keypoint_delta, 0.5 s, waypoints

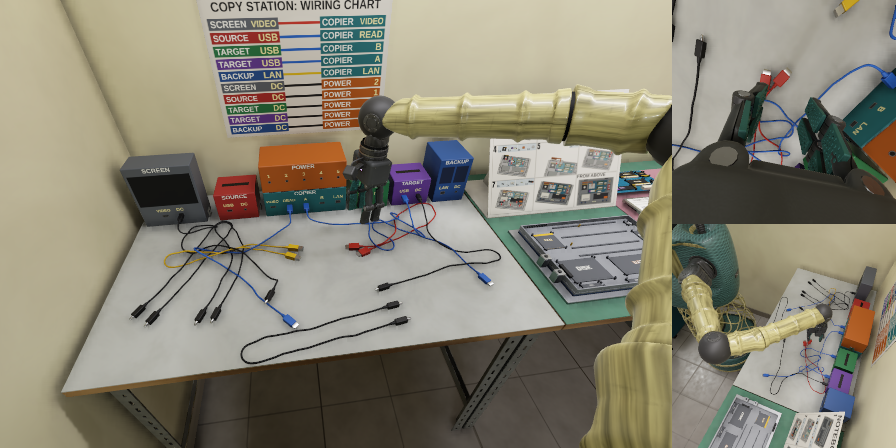R 68 498 651, -9 99 -5, -47 0 88, 51. Base. Head -18 40. Camera 1413, 0 64 77, 100 0 0

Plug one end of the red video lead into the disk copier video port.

R512569477385478522446477488 B500500500
